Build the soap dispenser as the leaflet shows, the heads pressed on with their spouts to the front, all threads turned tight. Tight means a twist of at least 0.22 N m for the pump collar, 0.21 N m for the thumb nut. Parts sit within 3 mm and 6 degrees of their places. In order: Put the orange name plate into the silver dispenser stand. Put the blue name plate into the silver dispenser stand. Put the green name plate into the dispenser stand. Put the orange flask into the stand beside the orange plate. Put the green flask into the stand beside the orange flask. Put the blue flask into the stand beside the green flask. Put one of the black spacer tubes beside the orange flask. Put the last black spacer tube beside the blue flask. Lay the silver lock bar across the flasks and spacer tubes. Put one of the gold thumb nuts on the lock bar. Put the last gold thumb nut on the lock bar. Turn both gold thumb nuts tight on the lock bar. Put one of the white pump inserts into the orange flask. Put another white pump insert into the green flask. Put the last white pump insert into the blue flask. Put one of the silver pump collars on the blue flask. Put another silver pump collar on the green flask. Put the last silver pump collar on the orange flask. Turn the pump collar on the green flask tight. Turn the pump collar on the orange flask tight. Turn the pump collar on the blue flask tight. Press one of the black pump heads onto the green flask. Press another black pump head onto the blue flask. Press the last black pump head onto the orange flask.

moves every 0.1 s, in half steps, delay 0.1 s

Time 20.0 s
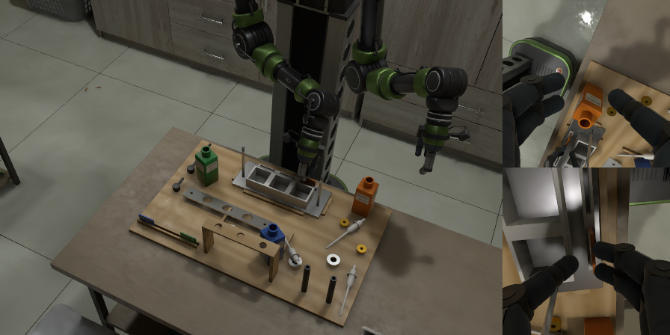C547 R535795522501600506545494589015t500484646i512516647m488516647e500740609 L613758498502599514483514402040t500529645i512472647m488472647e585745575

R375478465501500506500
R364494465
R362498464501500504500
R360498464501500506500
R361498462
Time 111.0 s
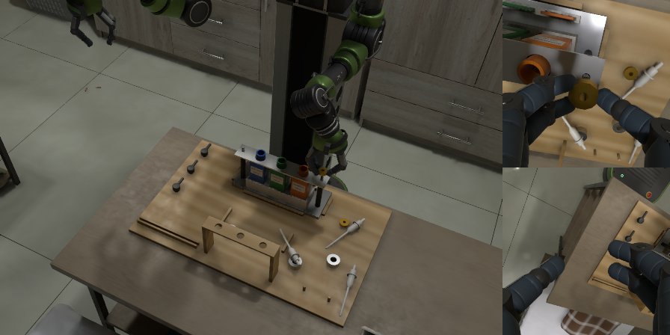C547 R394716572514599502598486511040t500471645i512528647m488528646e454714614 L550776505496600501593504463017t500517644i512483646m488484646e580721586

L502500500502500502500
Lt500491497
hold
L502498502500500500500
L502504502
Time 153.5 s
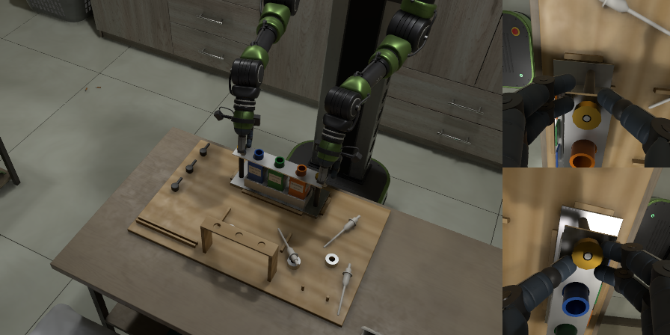C547 R495782534501600506516494599019t500482645i512521647m488515646e523715630 L553782504506600504453507412020t500519645i512482647m488482647e610715585

hold
Rt500501500m500501500
Rt500503499i500493498m500498500
Rt500504499i500492498
hold
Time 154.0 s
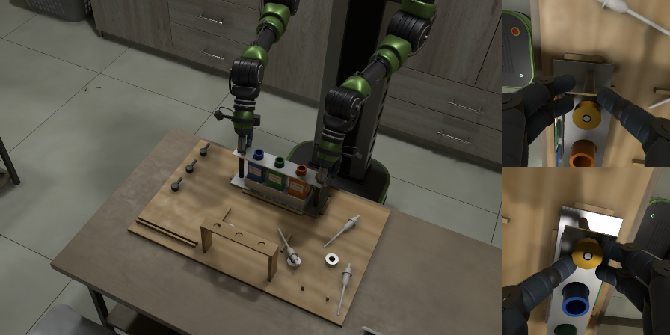C547 R495782534501600506516494599018t500483644i512521647m488514646e523715630 L553782504506600504453507412020t500519645i512482647m488482647e610715585

Rt500502500i500493498
Rt500501500i500494498m500501500
Rt500499500
Ri500495499m500502500
Rt500499500
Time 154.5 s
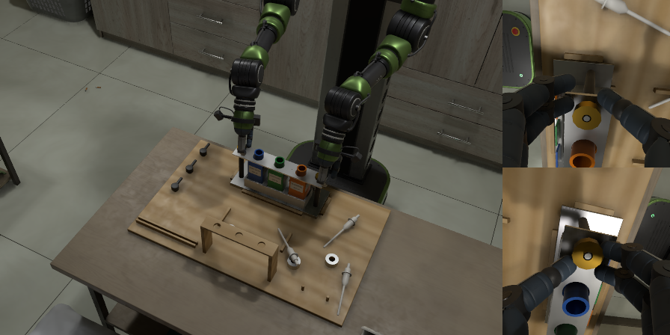C547 R495782534501600506516494599019t500482645i512521647m488515646e523715630 L553782504506600504453507412020t500519645i512482647m488482647e610715585

hold
Rt500501500i500494499m500499500
Rt500503499i500493498
Rm500498500 Lt500510502
Rt500502500m500499500
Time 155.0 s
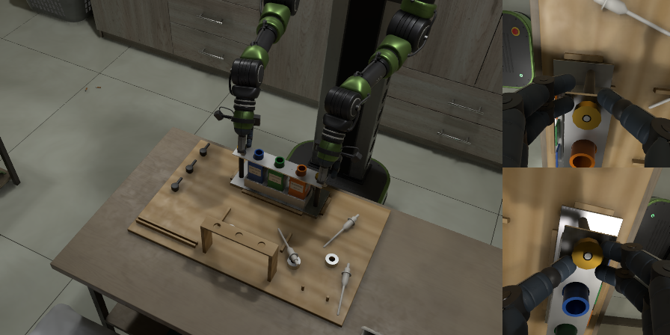C547 R495782534501600506516494599018t500483644i512521647m488514646e523715630 L553782504506600504453507412020t500519645i512482647m488482647e610715585

Rt500501500i500494498m500501500
Rt500499500i500495498
Ri500495499
Rt500499500i500496499
Rt500501500i500494499
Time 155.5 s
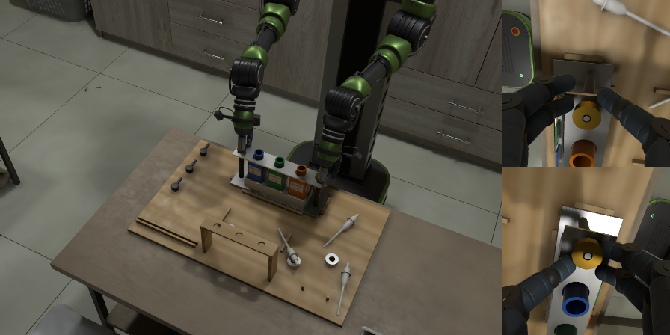C547 R495782534501600506516494599020t500482645i512521647m488515646e523715630 L553782504506600504453507412020t500519645i512482647m488482647e610715585

Rt500504499i500492498m500498499
Rt500505499
Rt500503499
Rt500501499i500493498
Rt500499500i500494499m500501501
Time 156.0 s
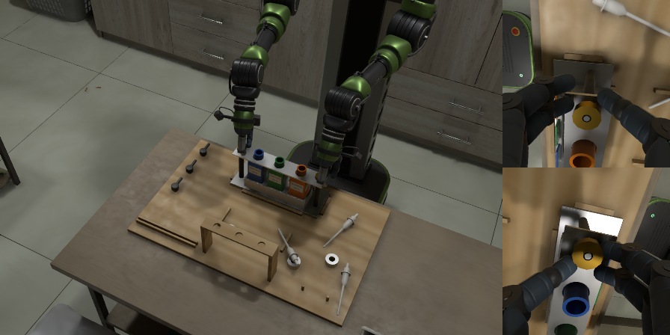C547 R495782534501600506516494599017t500483644i512521647m488514645e523715630 L553782504506600504453507412020t500519645i512482647m488482647e610715585

Ri500495499
Rt500501500i500494498
hold
hold
hold
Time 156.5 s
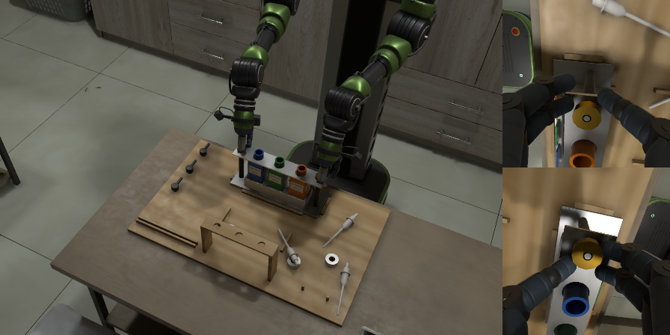C547 R495782534501600506516494599019t500482645i512521647m488515646e523715630 L553782504506600504453507412020t500519645i512482647m488482647e610715585

Ri500495499
Rt500500501
hold
Rm500501500
Ri500495499
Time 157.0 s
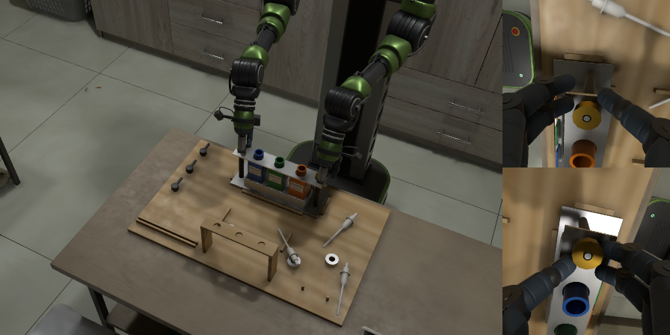C547 R495782534501600506516494599019t500482646i512521647m488515646e523715630 L553782504506600504453507412020t500519645i512482647m488482647e610715585

Rt500499499
Ri500496499
Rt500499500
hold
Rm500502501
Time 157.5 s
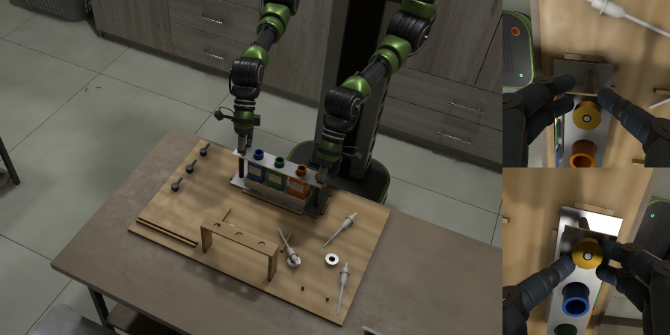C547 R495782534501600506516494599021t500481645i512521647m488516646e523715630 L553782504506600504453507412020t500519645i512482647m488482647e610715585

hold
hold
Ri500495498m500501500
Ri500494498
hold
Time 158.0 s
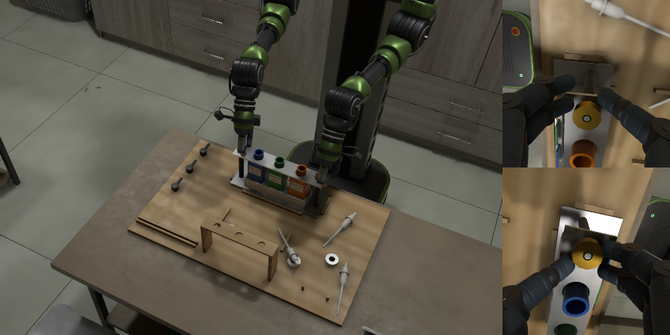C547 R495782534501600506516494599022t500481645i512521647m488518647e523715630 L553782504506600504453507412020t500519645i512482647m488482647e610715585

Ri500493498
hold
Ri500492498
hold
Ri500492498
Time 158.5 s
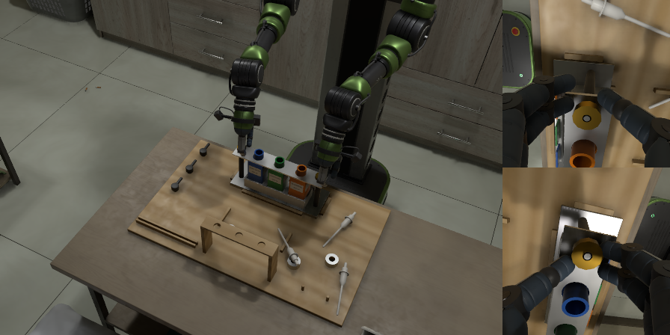C547 R495782534501600506516494599021t500481645i512520647m488518647e523715630 L553782504506600504453507412020t500519645i512482647m488482647e610715585

Ri500491498
hold
Lt500510502
Ri500491497
Ri500490497
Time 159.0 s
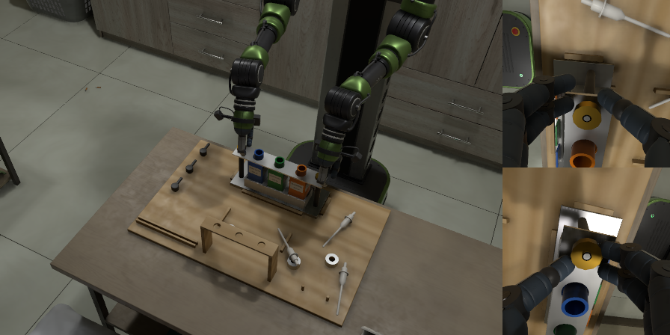C547 R495782534501600506516494599021t500481645i512520647m488518647e523715630 L553782504506600504453507412020t500519645i512482647m488482647e610715585

hold
hold
Ri500490497
hold
Ri500489497
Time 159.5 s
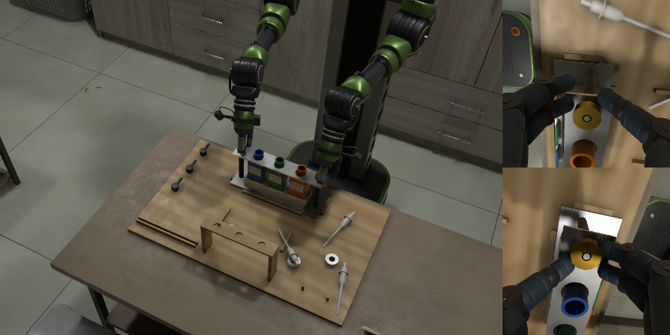C547 R495782534502600506516494599021t500481645i512519647m488518647e523715630 L553782504506600504453507412020t500519645i512482647m488482647e610715585

hold
hold
Ri500489496
hold
hold
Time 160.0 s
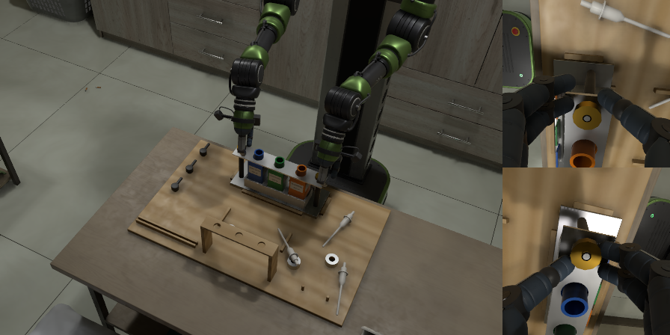C547 R495782534502600506516494599021t500481645i512519647m488518647e523715630 L553782504506600504453507412020t500519645i512482647m488482647e610715585

Ri500489496
hold
Ri500488496
hold
hold
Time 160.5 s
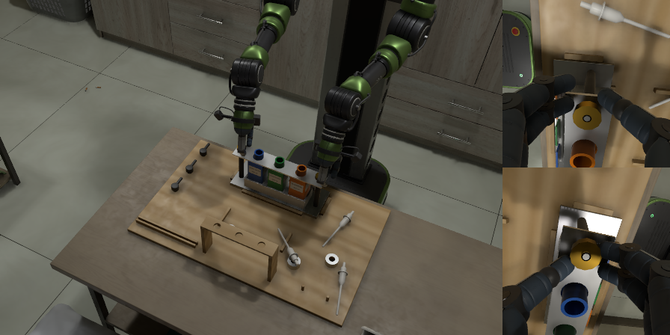C547 R495782534502600506516494599021t500481646i512519647m488518647e523715630 L553782504506600504453507412020t500519645i512482647m488482647e610715585

hold
Rt500501500
hold
hold
hold
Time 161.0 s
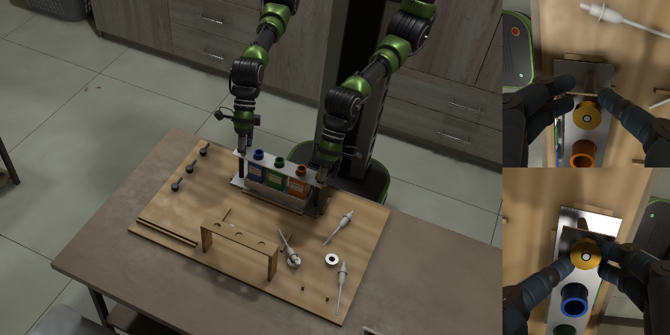C547 R495782534502600506516494599021t500481646i512519647m488518647e523715630 L553782504506600504453507412020t500519645i512482647m488482647e610715585

hold
Ri500487496
hold
Ri500487495
hold
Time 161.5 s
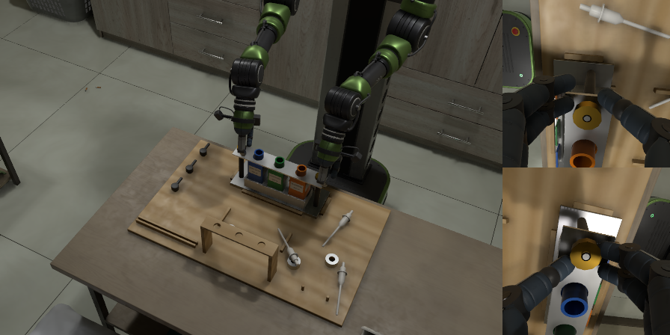C547 R495782534502600506516494599021t500481646i512519647m488518647e523715630 L553782504506600504453507412020t500519645i512482647m488482647e610715585

hold
Rt500495500i500493496m500506500 L471496510
Rt500492499i500496496m500507500 Lt500509502
Rt500491500i500497497 L476496509
Rt500493500i500497498 L478496508499504506500
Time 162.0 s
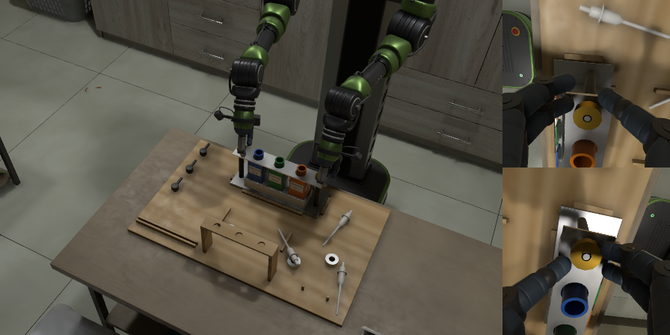C547 R495782534502600506516494599032t500474645i512521645m488524647e523715630 L553782505506600504453507412021t500520646i512482647m488482647e610715585

Ri500497498 L482496506497504505500
Ri500497498m500501500 L486496507497504503500
Rt500501500i500498499 L489496506497504503500
Rt500503500i500499499 L493496505497504503500
R498494502i500499500 L496496501495504503500
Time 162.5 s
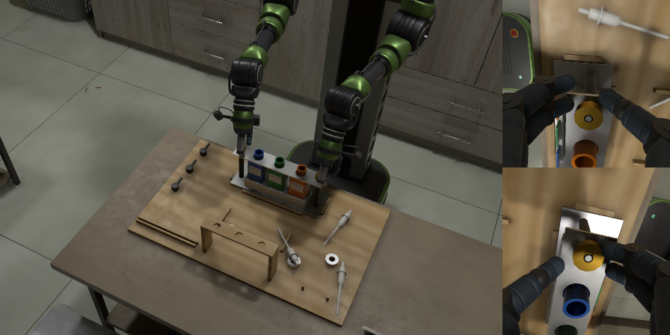C547 R494782534501600506516494599034t500472645i512522645m488525647e523715630 L553782505506600503452505412022t500521646i512482647m488482647e611715586

R498488502i500499500 L498496502t500507501
R498478502i500500501 L500494500496502501500t500505501
R499470504i500500501 L504492501t500502500
R499464504i500502501 L504482501496500499500t500500501
R501464504i500503501 L506472501496500499500t500498500
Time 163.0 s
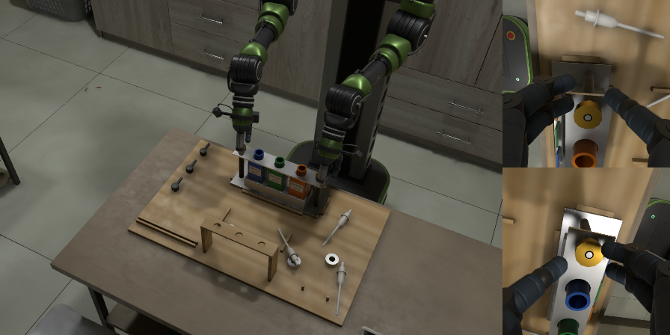C547 R494777534501600505515495599033t500474645i512523646m488525647e523715631 L554781504506600500451503413027t500526647i512482647m488482647e612716588

R502468502 L504462501497500497500t500495499
R502476502 L503460503497500497500t500494498
L502464502
L502474502498500500500
hold
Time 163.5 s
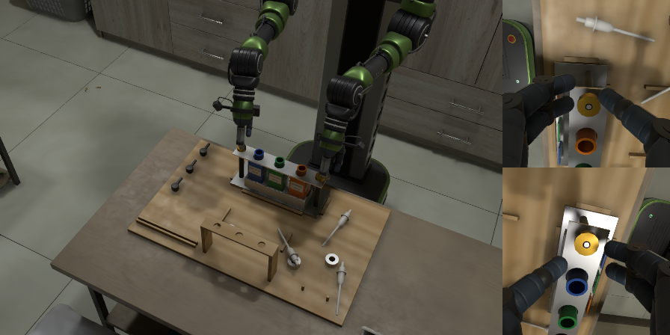C547 R494773534501600505515495599034t500474645i512525647m488525647e523715631 L555774504508600498451502413021t500520645i512482647m488482647e613716589

hold
hold
L500498502
hold
hold
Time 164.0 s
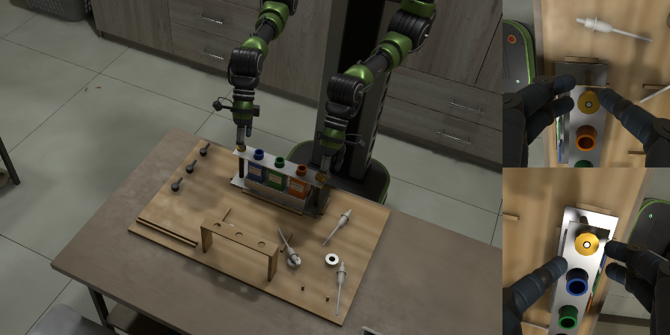C547 R494773534501600505515495599034t500474645i512525647m488525647e523715631 L554773504508600498451502413021t500520645i512482647m488482647e613716589

hold
L500498500
hold
hold
hold
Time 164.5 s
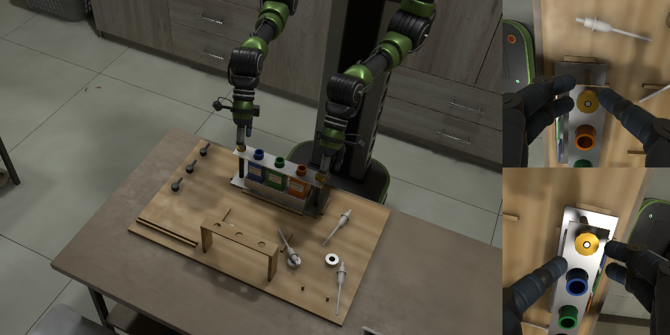C547 R494773534501600505515495599034t500474645i512525647m488525647e523715631 L554773504508600498451502413021t500520645i512482647m488482647e613716589

R502496502500488508500 L502496502502488509500t500504500i500495500m500496500
R503496503501474516500 L502496502506474518500t500506500i500493500m500493500
R505494503503450533500 L503494503511450535500t500506500
R507492506504430548500 L504492501516432548500
R509488506504416558500 L503490503520418558500
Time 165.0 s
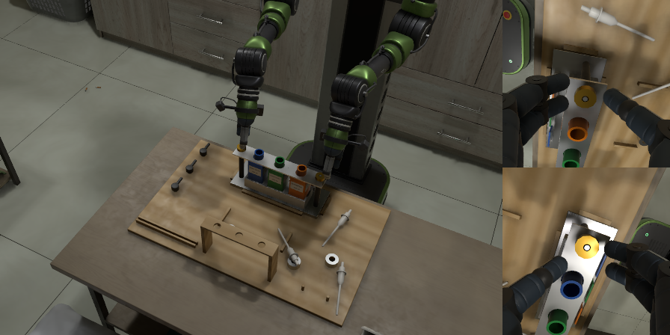C547 R494772534479598504486493599034t500474645i512525647m488525647e525716633 L554772504486599504479501402034t500526645i512475647m488475647e615717590

R509488506505410560500 L503490503524414560500
R509490508505410560500 L501490504526414561500
R507490508507412563500 L501492504526414561500
R504490509507414561500 L499492504526416561500
R502490509507416561500 L498492508526418559500
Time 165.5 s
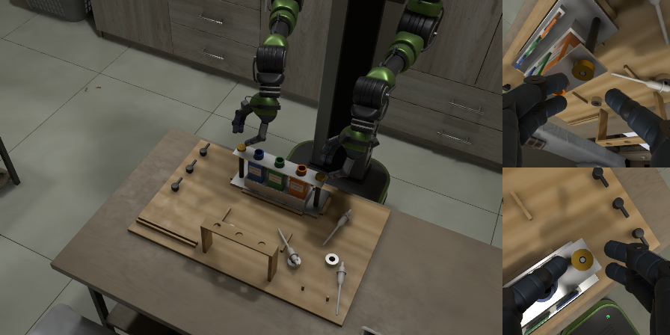C547 R495770535442579482437470571034t500474645i512525647m488525647e530719642 L553771505443582499536523410034t500526645i512475647m488475647e622719596

R502492509510418559500 L498492508526418559500
R502492509510418559500 L498492508529420557500
R500492508510420559500 L498492508529422555500
R500490508510422557500 L496492507529424555500
R498492508510424557500 L494492507529426553500
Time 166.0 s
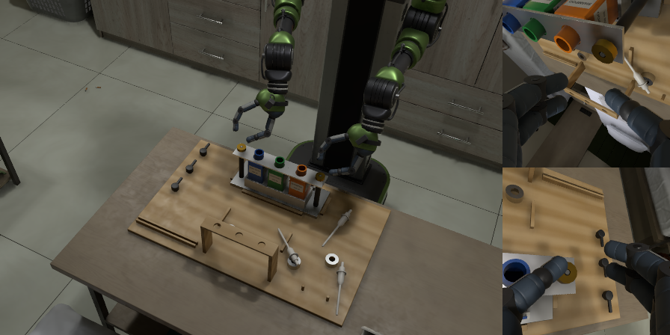C547 R495768536433556451427439530034t500474645i512525647m488525647e532721654 L552769505423559476560556444034t500526645i512475647m488475647e627721604

R497492505510426557500 L494492507529426553500
R495494503513428556500 L495490505528428551500
R494494499513430556500 L495492505528430551500
R494498499515432554500 L495494503530430549500
R494500499515432554500 L495498503530432549500
